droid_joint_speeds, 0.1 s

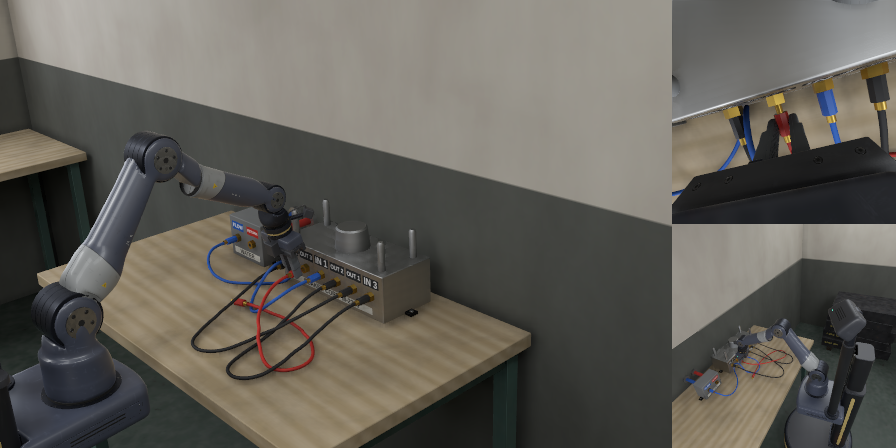R joints 4 47 69 -1 48 4, 654 -40 64, 27 -3 -96, -12 -99 0, 17. Torso joints 448. Base. Camera -657 -1455 938, 67 64 -36, 67 -74 -6

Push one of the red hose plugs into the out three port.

[0.00, 0.04, -0.07, 0.00, 0.03, 0.00, 1.00, 0.000, 0.000, 0.000, 0.00]
